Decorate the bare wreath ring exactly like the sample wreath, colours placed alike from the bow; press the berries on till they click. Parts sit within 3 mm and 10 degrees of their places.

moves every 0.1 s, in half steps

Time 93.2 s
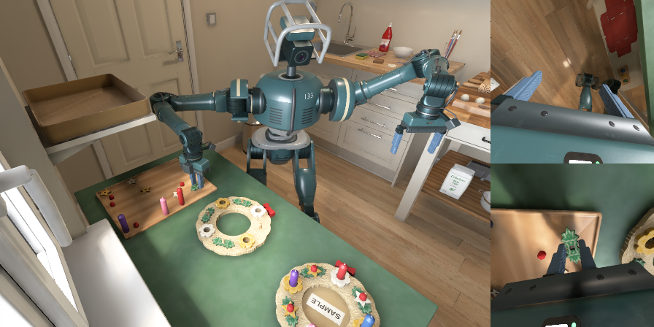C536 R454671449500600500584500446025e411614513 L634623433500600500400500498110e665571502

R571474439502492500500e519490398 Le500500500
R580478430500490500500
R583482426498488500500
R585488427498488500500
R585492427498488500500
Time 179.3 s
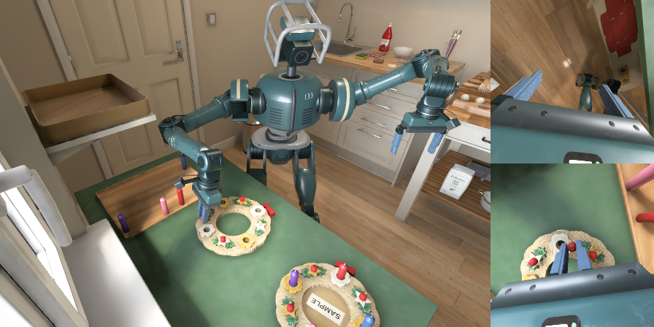C536 R468663400481597488447500585016e434620466 L634623433500600500400500498110e665571502

R612496496
R612494496
R612496496
R608498493
R600502494
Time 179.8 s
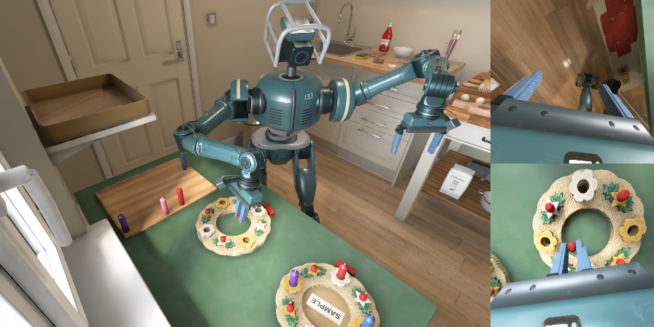C536 R498662399481598489447500585016e451620453 L634623433500600500400500498110e664571502

R588506496
R561508498e544492481
R535510500e524488490
R514508498e507490497
hold
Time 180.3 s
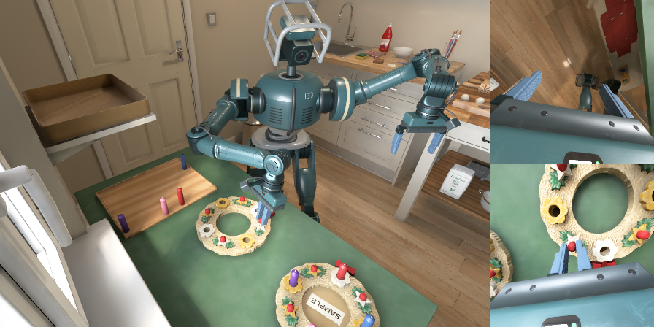C536 R513664398481598488447500585016e462619448 L634623433500600500400500498110e665571502

hold
hold
hold
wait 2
R498502502
R496506501
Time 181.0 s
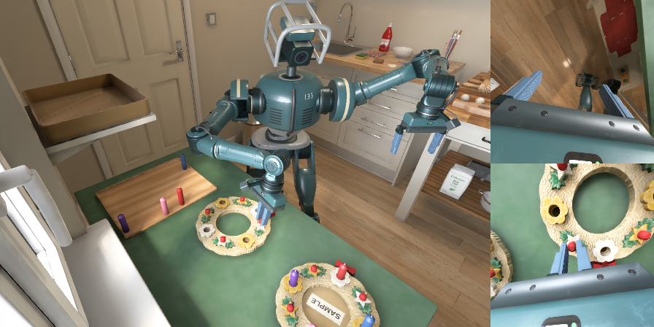C536 R512665398482598488447500584016e461619448 L634623433500600500400500498110e665571502

R496508501
R498508502
R500508500
R500508500
R500506500
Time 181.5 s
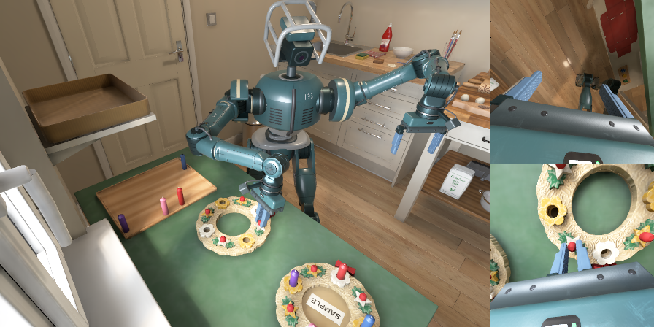C536 R512667398482598489446500584016e461620448 L634623433500600500400500498110e665571502

hold
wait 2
R500502500
R500508500
R500512500
R500512500
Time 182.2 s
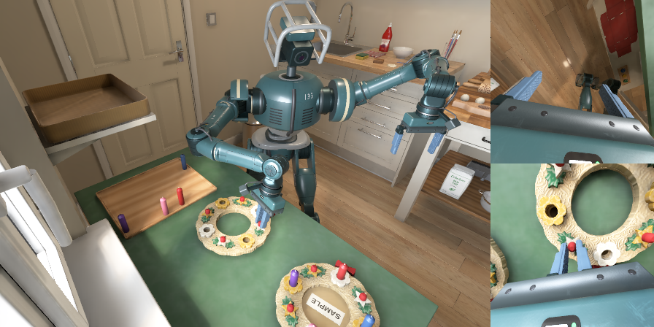C536 R512668398482598488447500585016e461620448 L634623433500600500400500498110e665571502

R500512500
hold
R500508500
R500504500
R500502500
R500500500
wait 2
R500500500500500500510
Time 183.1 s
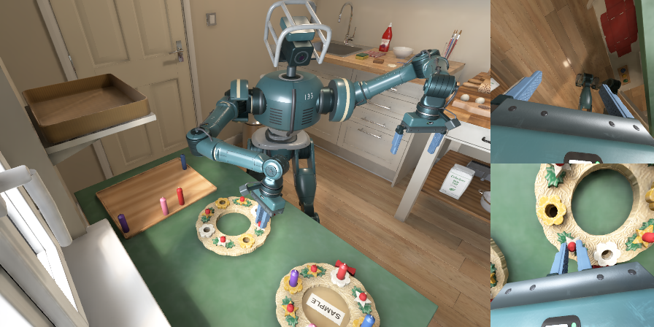C536 R512668398481598488447500585016e461620448 L634623433500600500400500498110e665571502

hold
hold
hold
hold
hold
R500488500500500500512
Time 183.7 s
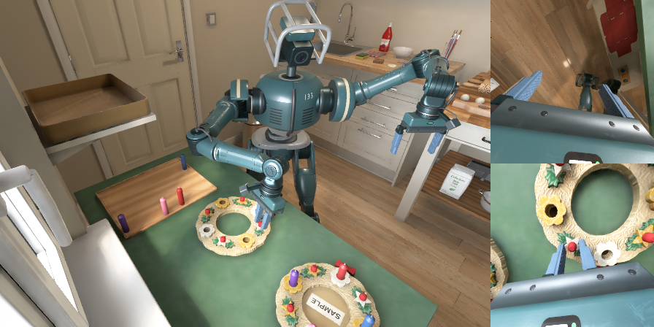C536 R512668399481598489447500585027e461620448 L634623433500600500400500498110e665571502

R496474501
R480468509
R460470522500502498500
R436478534503506494500
R418488545505510493500
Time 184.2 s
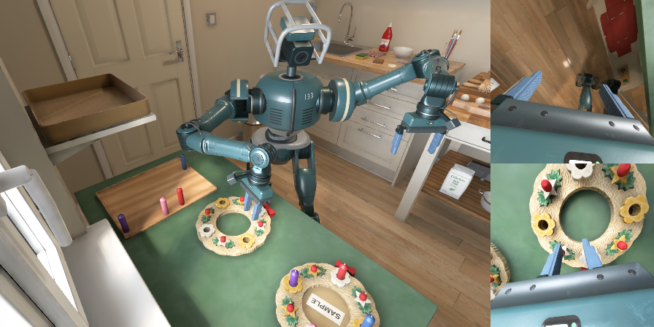C536 R502661404484598490449500586038e452618452 L634623433500600500400500498110e665571502

R409496550505512493500
R409500550506512491500
R409502550506512491500
R409504550506512491500
R411504550506514491500
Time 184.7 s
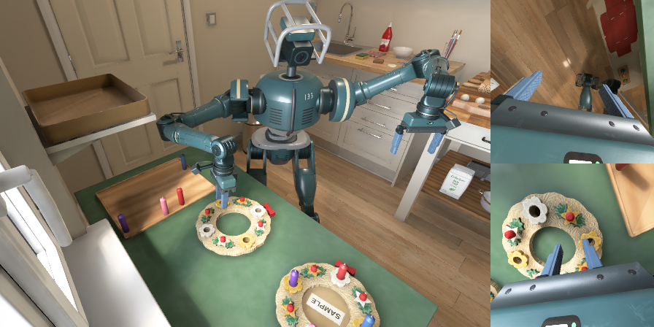C536 R477661418492600495459501591038e430619470 L634623433500600500400500498110e665571502

R411506550506514491500
R409508550506512491500
R411510548504512490500
R420512544503510492500
R431514537503508496500
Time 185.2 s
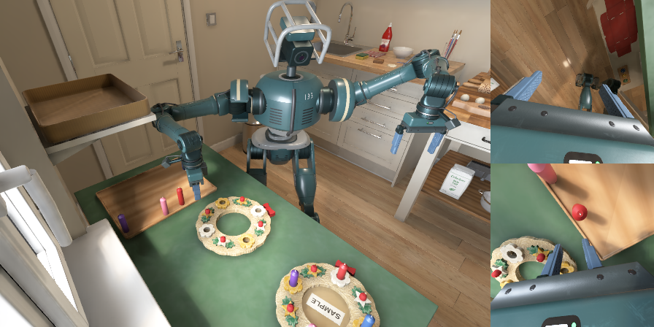C536 R454664430500600499469500595038e416618493 L634623433500600500400500498110e665571502

R453514525502504498500
R473512514
R489508506
hold
hold
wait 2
